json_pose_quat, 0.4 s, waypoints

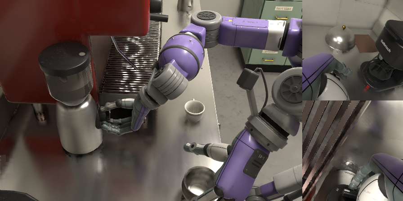R 657 -14 97, 98 0 -18, -18 6 -98, 24, tips 18 25 124, 20 67 125, 3 63 126, -12 61 122. L 458 292 269, 68 -26 -68, -10 -96 27, 96, tips 15 12 123, 21 -106 124, 4 -106 125, -13 -107 122. Camera 506 584 719, 3 -73 -68, -100 -5 1
{"right": {"position": [0.657, -0.014, 0.097], "rotation": [0.465, -0.526, 0.561, -0.438], "gripper": 0.024, "thumb": [0.018, 0.025, 0.124], "index": [0.020, 0.067, 0.125], "middle": [0.003, 0.063, 0.126], "ring": [-0.012, 0.061, 0.122]}, "left": {"position": [0.458, 0.292, 0.269], "rotation": [0.145, 0.917, 0.004, 0.372], "gripper": 0.096, "thumb": [0.015, 0.012, 0.123], "index": [0.021, -0.106, 0.124], "middle": [0.004, -0.106, 0.125], "ring": [-0.013, -0.107, 0.122]}}

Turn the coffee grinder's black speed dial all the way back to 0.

{"right": {"position": [0.658, -0.016, 0.096], "rotation": [0.318, -0.651, 0.359, -0.588], "gripper": 0.010, "thumb": [0.016, 0.042, 0.120], "index": [0.020, 0.054, 0.121], "middle": [0.004, 0.061, 0.125]}, "left": {"position": [0.458, 0.291, 0.269], "rotation": [0.145, 0.917, 0.003, 0.371]}}
